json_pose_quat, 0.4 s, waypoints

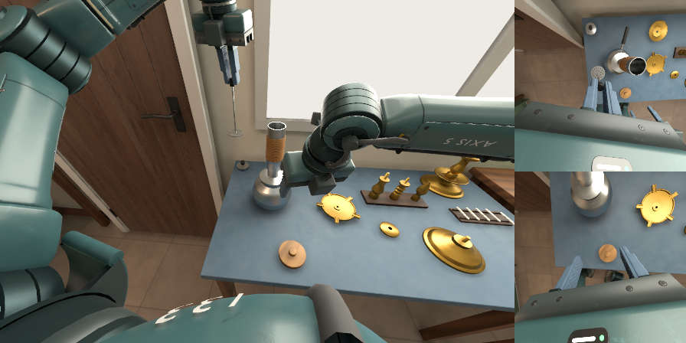R 393 23 268, 30 17 -94, 47 -88 -1, 69. L 531 239 451, 21 1 -98, -3 -100 -1, 11. Base. Camera 110 28 548, 72 25 -65, 33 -95 0
{"right": {"position": [0.393, 0.023, 0.268], "rotation": [0.045, -0.956, -0.238, -0.167], "gripper": 0.069}, "left": {"position": [0.531, 0.239, 0.451], "rotation": [0.004, -0.994, 0.017, -0.103], "gripper": 0.011}, "base": [0.000, 0.000, 0.000]}

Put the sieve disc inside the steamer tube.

{"left": {"position": [0.558, 0.172, 0.504], "rotation": [0.005, -0.994, 0.017, -0.106], "gripper": 0.000}}
